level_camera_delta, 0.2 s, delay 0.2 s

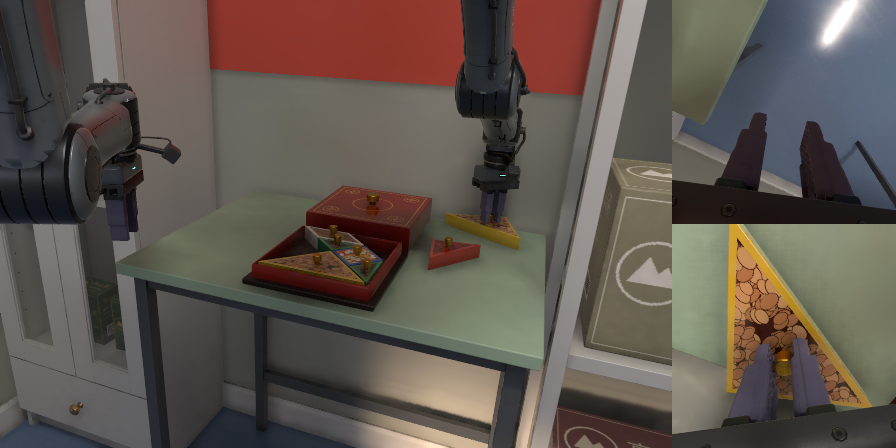R 382 404 1185, 1 100 0, -97 1 -25, 18. L -350 335 848, 0 100 0, 0 0 -100, 31. Base. Camera 1269, 1 35 94, 100 -4 0

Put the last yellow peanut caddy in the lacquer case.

R499496501500500500482 L500500500500500500500 B500500500
